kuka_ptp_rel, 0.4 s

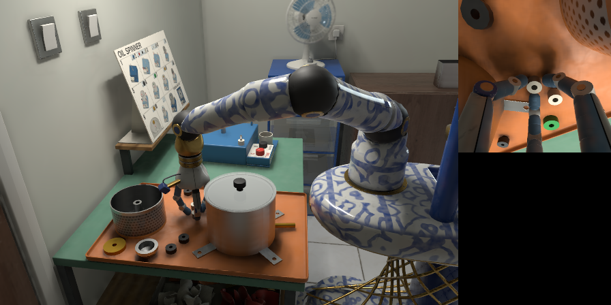R joints -57 62 -65 97 62 65 37, 535 126 23, 0 0 -100, 43 -90 0, 25, tips 0 -20 147, 18 10 147, -18 10 147. Torso joints 451. Base. Camera 280 899 594, 18 -88 -44, -98 -18 -4

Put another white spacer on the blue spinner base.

PTP_REL {A1 0.15, A2 0.20, A3 0.29, A4 0.06, A5 0.21, A6 -0.29, A7 -0.15}
GRIP(3.4)
SET_thumb({thumb_x 0.0, thumb_y 2.7, thumb_z 0.2})
SET_index({index_x -1.4, index_y -0.3, index_z 0.2})
SET_middle({middle_x 1.5, middle_y -0.3, middle_z 0.2})
